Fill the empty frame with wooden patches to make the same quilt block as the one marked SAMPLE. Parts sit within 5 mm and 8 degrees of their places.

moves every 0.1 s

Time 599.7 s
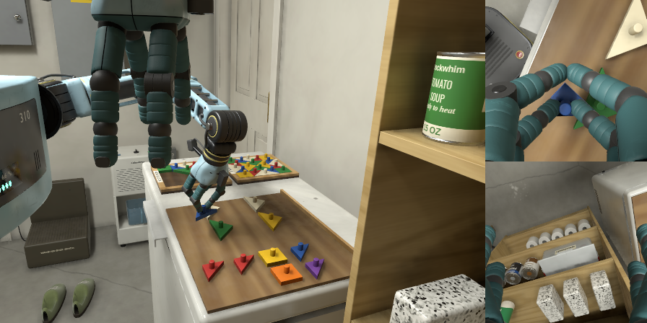C519 R482519326500600500497500600112t519434631i519566631m481566631r481434631e419489289 L478594449471591529571500570000t519507630i519494630m481488632r481511632e446528494

L495499591501536500500e446503552
L495499591501536500500e440506548
L495499591501536500500
L495500590501537500500
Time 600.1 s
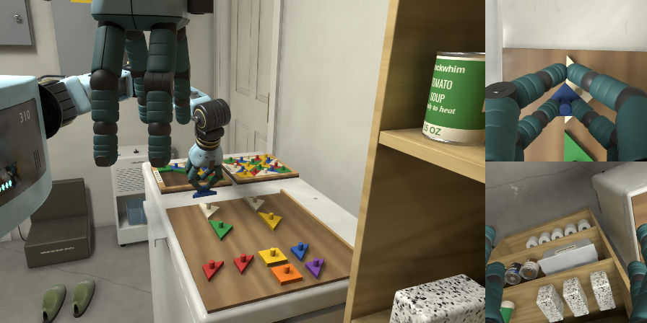C519 R482519326500600500497500600112t519434631i519566631m481566631r481434631e419489289 L476594478485591538593500537000t519507630i519494630m481488632r481511632e426530510

L495500590502537500500
L495500590502537500500
L496503590502537500500
L496507588502536500500
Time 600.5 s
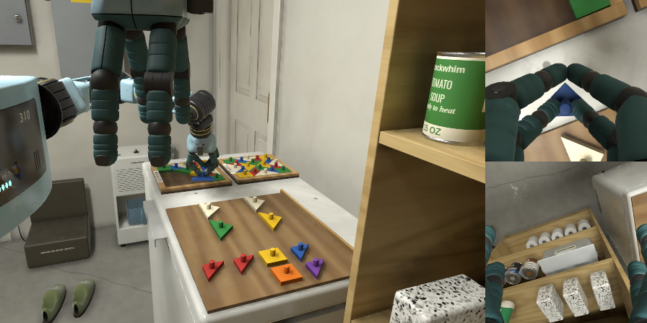C519 R482519327500600500497500600112t519434631i519566631m481566631r481434631e419489289 L474594510503591540600500493000t519507630i519494630m481488632r481511632e402538518

L496511581502532499500e446524502
L495513569502528499500e458520499
L496513552502521499500e472515498
L497511536502515499500
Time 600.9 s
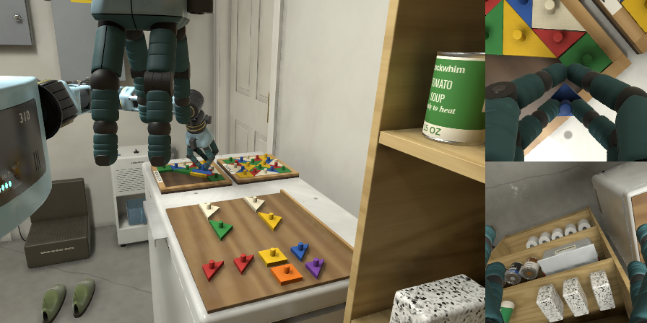C519 R482519327500600500497500600112t519434631i519566631m481566631r481434631e419489290 L473598533516591538592500461000t519507630i519494630m481488632r481511632e388545518

L498508520
hold
L499501503
hold
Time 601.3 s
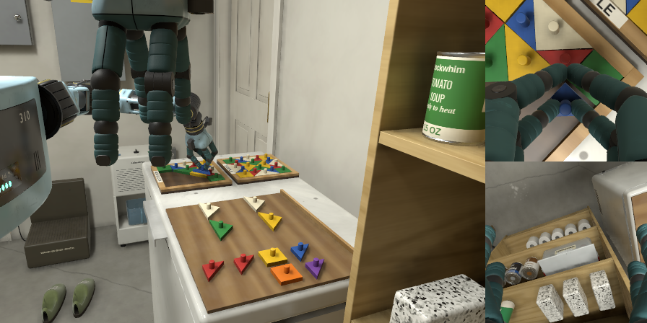C519 R482519327500600500497500600112t519434631i519566631m481566631r481434631e419489290 L472600538519591538589500455000t519507630i519494630m481488632r481511632e385546518

hold
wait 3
L499498498
hold
hold
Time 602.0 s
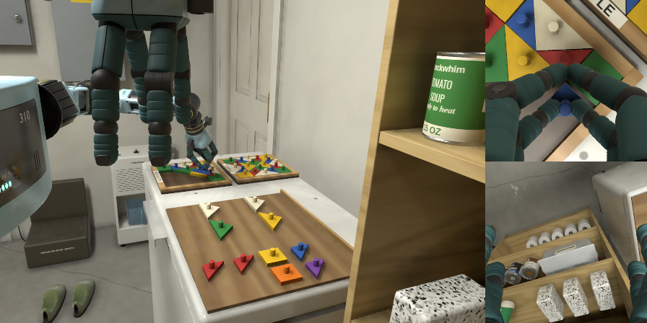C519 R482519327500600500497500600112t519434631i519566631m481566631r481434631e419489290 L472600538519591538589500455000t519507630i519494630m481488632r481511632e385546518

hold
L499504500
L500509501
L500513501
L499513500
